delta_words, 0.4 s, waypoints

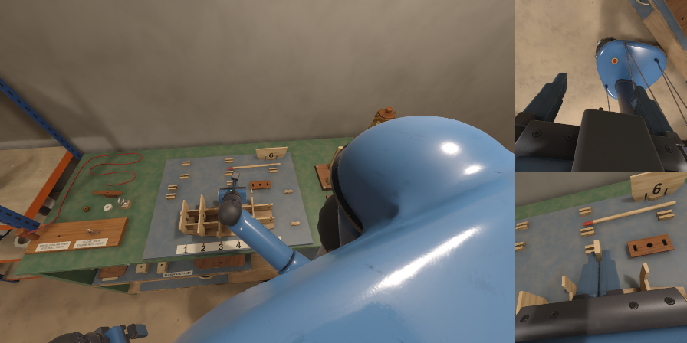R -93 679 440, -4 58 81, 100 0 5, 5. L -369 728 -57, 0 100 0, 79 0 62, 94. Base. Head -38 53. Camera 1713, 0 80 60, 100 0 0

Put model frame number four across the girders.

R left 2 down 18 near 7 ccw 2 close 5 L right 0 B500500500
